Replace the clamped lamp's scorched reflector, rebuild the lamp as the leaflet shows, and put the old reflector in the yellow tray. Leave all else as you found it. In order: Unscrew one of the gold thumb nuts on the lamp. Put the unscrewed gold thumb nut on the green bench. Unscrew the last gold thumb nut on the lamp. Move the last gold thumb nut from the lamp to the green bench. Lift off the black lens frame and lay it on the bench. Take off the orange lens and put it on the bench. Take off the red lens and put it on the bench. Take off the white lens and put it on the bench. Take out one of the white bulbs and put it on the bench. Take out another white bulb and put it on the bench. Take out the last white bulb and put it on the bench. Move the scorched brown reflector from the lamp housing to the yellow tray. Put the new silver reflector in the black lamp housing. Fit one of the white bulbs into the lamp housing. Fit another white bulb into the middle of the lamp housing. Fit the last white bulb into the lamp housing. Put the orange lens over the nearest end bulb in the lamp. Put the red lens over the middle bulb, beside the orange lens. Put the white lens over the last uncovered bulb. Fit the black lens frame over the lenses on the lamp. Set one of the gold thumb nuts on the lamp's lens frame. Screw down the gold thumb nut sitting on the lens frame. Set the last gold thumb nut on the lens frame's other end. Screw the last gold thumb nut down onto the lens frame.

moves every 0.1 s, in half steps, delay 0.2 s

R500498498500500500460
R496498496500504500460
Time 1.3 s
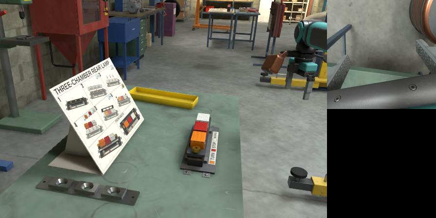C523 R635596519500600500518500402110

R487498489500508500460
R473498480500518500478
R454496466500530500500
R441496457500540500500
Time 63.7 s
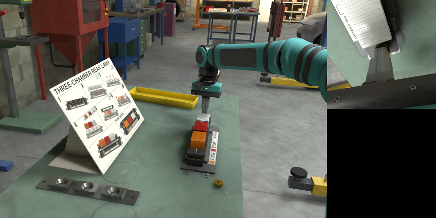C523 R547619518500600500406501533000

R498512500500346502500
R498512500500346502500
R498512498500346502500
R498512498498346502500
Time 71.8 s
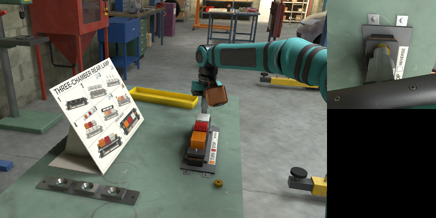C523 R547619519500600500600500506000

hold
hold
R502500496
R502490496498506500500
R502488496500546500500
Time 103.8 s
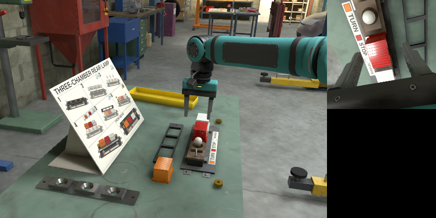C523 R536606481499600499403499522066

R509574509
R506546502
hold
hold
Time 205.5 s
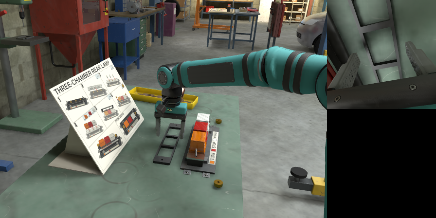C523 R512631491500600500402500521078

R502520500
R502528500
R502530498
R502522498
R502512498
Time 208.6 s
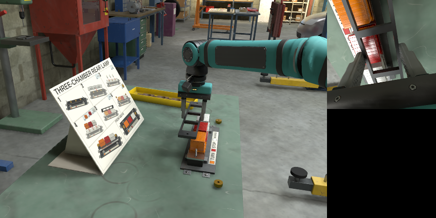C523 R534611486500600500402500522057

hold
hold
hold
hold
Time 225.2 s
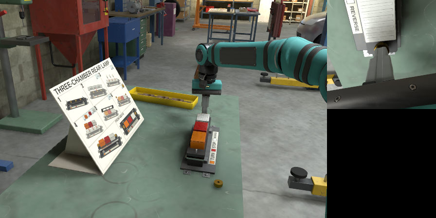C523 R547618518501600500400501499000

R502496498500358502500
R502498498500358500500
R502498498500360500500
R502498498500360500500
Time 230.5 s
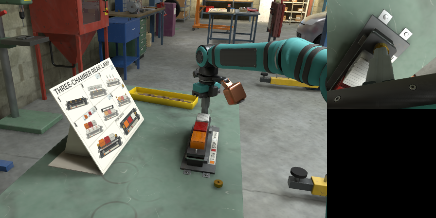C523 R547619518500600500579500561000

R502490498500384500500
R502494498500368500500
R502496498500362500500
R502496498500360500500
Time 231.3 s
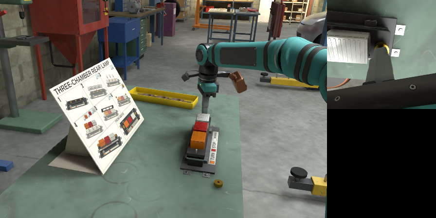C523 R547618518500600500489500599000

R502496498502360502500
R502496498502358502500
R502496498502358500500
R502498498500360500500
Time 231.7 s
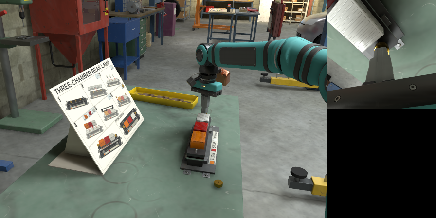C523 R547618518500600499417501556000

R502498498500360500500
R502498498500360502500
R502498498500360502500
R502496498500360502500
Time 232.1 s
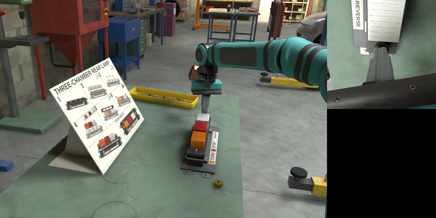C523 R547618518501600500402501481000

R502498500500360500500
R502496500500360500500
R502498500500360500500
R504498498498360500500
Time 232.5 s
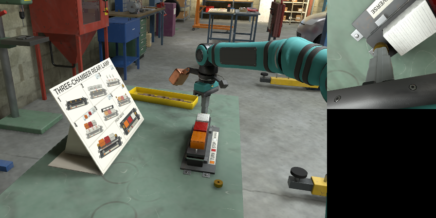C523 R547618518500600500435500424000

R504498498498358500500
R502498498498358500500
R502496498498360500500
R502496498500360500500
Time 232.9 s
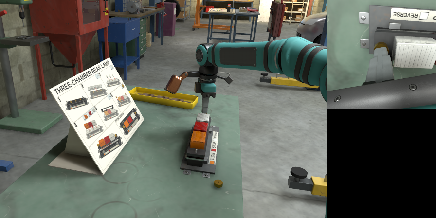C523 R547618518501600500517500401000

R502496498500360500500
R502500498500366500500
R502510500498402500500
R502518500498452500500
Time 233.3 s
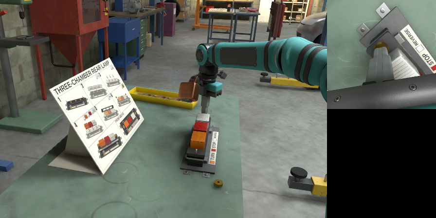C523 R547618518500600501581500442000

R502518500500524500500
R502510498500586500500
R502510498500628500500
R502510498500646500500
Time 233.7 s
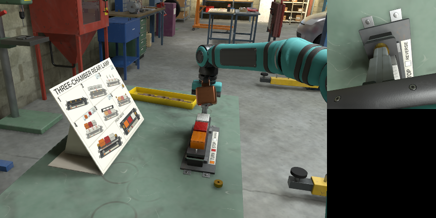C523 R547619518500600500597500475000

R502510498500652500500
R502510498500654500500
R502510498500654500500
R502510498500654500500
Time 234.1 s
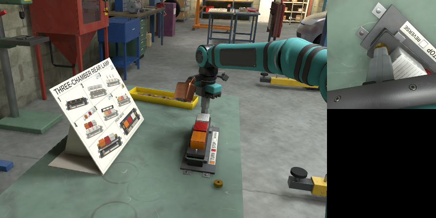C523 R547619518500600500557500418000

R502510498500654500500
R502510498500654500500
R502510498500654500500
R502510498500654500500
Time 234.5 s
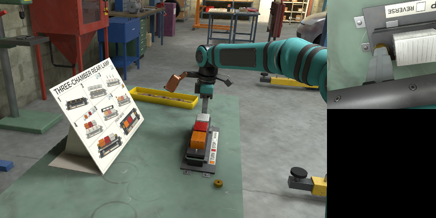C523 R547619518500600500477500403000

R502510498500654500500
R502510498500654500500
R502510498500654498500
R502510498500654498500
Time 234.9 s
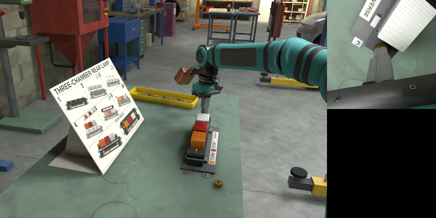C523 R547619518500600500412499452000

R502510498500654498500
R502510496500654500500
R502510496500654500500
R502510496500654500500
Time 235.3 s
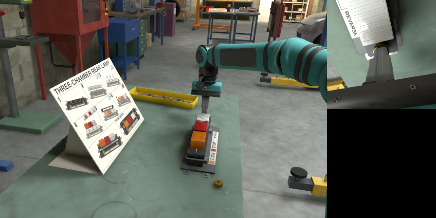C523 R547619519500600500406500533000

R502510496500654500500
R502510498498654500500
R502510498498654500500
R502510498498654500500
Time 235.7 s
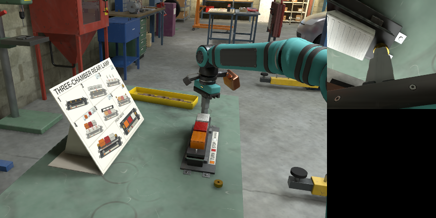C523 R547619519500600501462499592000

R502510498498654500500
R502510498500646500500
R502510498500606500500
R502510498500562500500
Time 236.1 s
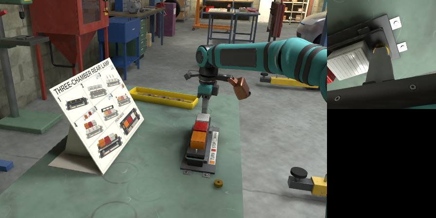C523 R547619518500600500543500590000

hold
hold
hold
hold
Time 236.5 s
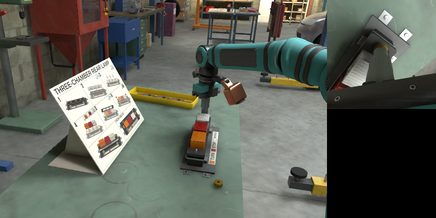C523 R547619518500600500579499562000

R502498498
R502490498500494500500
R502488498500454500500
R502488498500410500500
R502490496500374500500
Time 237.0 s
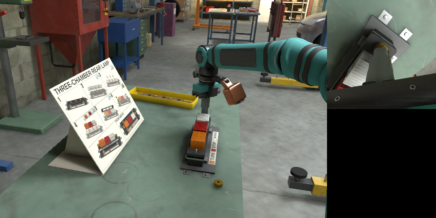C523 R547619518500600500579500562000

R502494498500356500500
R502496498500350500500
R502496498500348500500
R502498498500348500500
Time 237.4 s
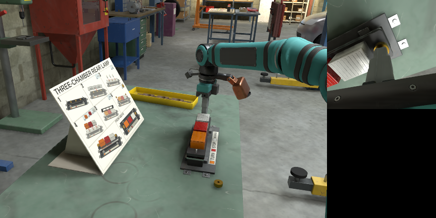C523 R547618518500600500533500594000

R502498498500348500500
R502498498502348502500
R502496498502350502500
R502496498502350502500
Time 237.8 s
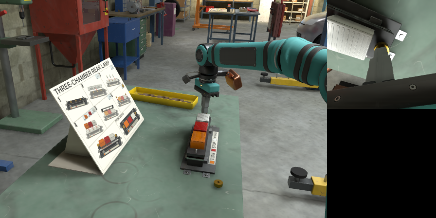C523 R547618518501600499452501588000

R502496498500350500500
R502498498500348500500
R502498498500348500500
R502498498500348502500
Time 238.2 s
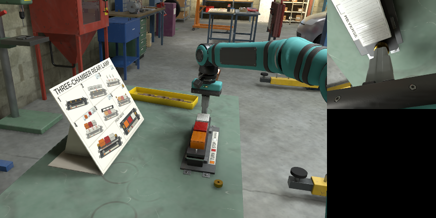C523 R547618518500600500403500523000

R502496498500348502500
R502496498500348502500
R502496498500350502500
R502498498500350500500
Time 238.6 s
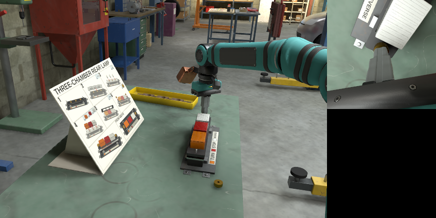C523 R547618518501600500418500443000

R504498500500350500500
R502498500500348500500
R502498500498348500500
R502498498498348500500
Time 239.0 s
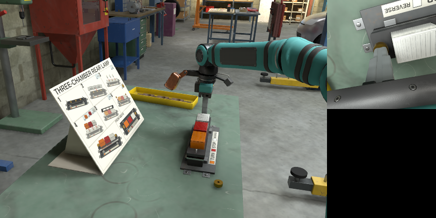C523 R547618518500600500477500403000

R502498498498348500500
R502496498500350500500
R502498498500356500500
R502508498500396500500
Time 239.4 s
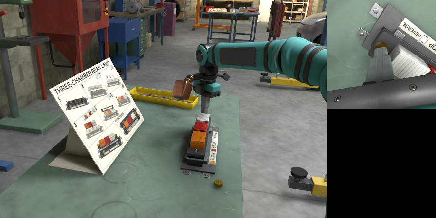C523 R547618518500600500565500424000

R502518498498448500500
R502518500498522500500
R502512500500584500500
R502512500500626500500
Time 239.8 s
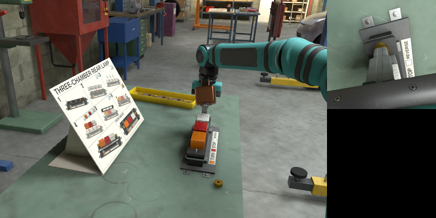C523 R547619518500600500597500478000

R502512500500646500500
R502510500500652500500
R502510500500654500500
R504510498500654500500
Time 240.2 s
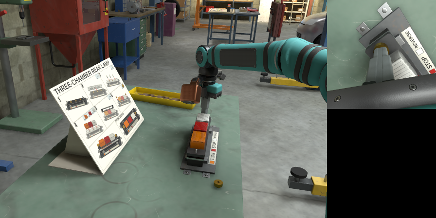C523 R547619518500600500573500431000

R504510498500654500500
R504510498500654500500
R504510498500654500500
R504510498500654500500
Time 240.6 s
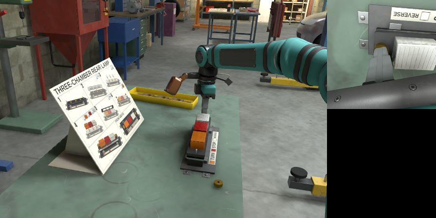C523 R547619518500600500498500400000

R504510498500654500500
R504510496500654498500
R504510496500654498500
R504510496500654498500
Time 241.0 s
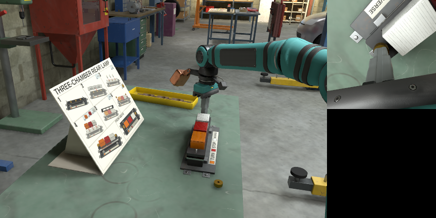C523 R547619519499600500424499435000

R504510496500654500500
R502510496500654500500
R502510496498654500500
R502510496498654500500
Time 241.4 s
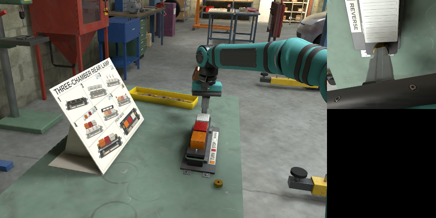C523 R547619519500600500401499513000

R502510496498654500500
R502510496498654498500
R502510496498654500500
R500510496498654500500
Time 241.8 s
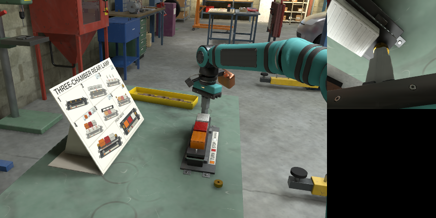C523 R547619519499600501443499582000

R500510496498654500500
R500510498498654500500
R500510498498646500500
R500510498500606500500
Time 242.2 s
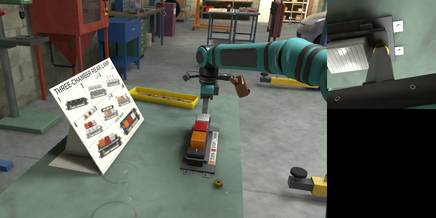C523 R547619518500600501523499597000

R500510498500562500500
hold
hold
hold
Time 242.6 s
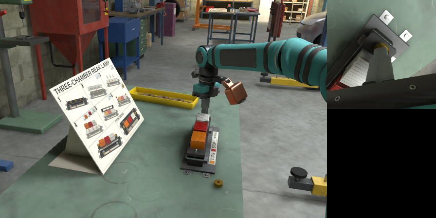C523 R547620518501600500577499564000

hold
R500498498
R500490498500494502500
R500488498500458502500
R502488498500416502500
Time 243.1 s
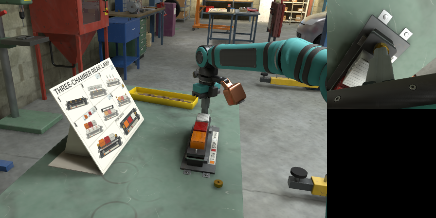C523 R547620518501600500579499561000

R504490498500382500500
R504494498500366500500
R502496498500362500500
R502496498502360500500
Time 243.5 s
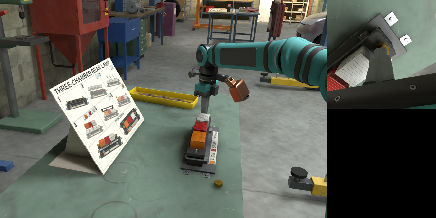C523 R547618518500600500553500585000

R502496498502360500500
R502496498502360500500
R502498498500360500500
R502498498500360500500
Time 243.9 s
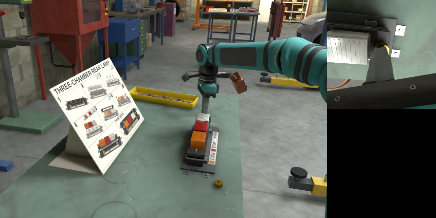C523 R547618518500600500480500598000

R502498498500360500500
R502496498502360502500
R502496498502358502500
R502498498500358502500
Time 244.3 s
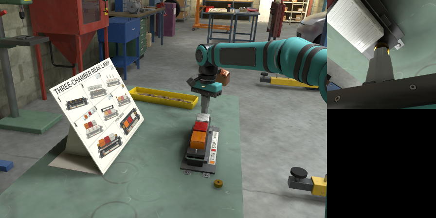C523 R547618518501600499417501556000

R502498498500360500500
R502498500500360500500
R502496500500360502500
R504496498500360502500
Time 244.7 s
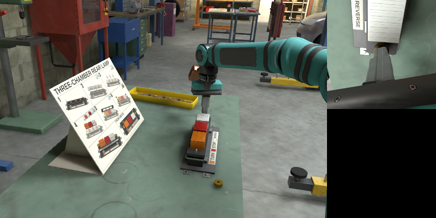C523 R547618518500600500402500481000

R504498498500360502500
R502498498500360500500
R502498498500360500500
R502498498500360500500
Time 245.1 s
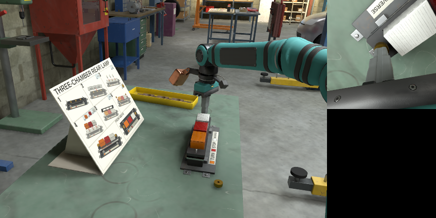C523 R547618518500600500443500418000

R502496498498360500500
R502496500498358500500
R502496500498358500500
R502498500500360500500
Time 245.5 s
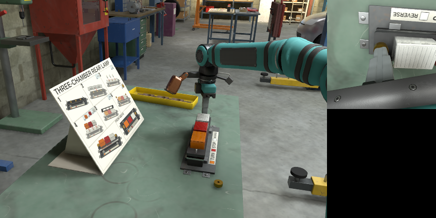C523 R547618518500600500517500401000

R502498498500360500500
R502500498500368500500
R502510498498402500500
R502518498498452500500
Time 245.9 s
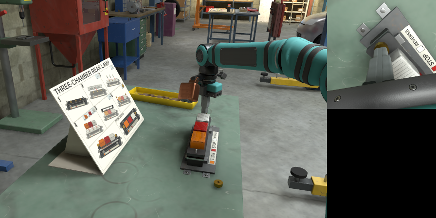C523 R547618518500600500581500442000

R502518498500524500500
R502510498500586500500
R502510498500626500500
R502510498500646500500
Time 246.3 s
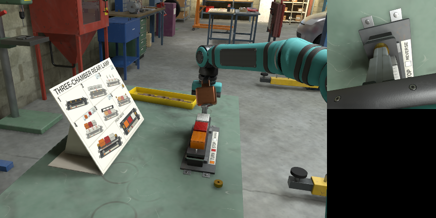C523 R547620518500600500597500475000

R502510498500652500500
R502510498500654500500
R502510498500654500500
R502510498500654500500
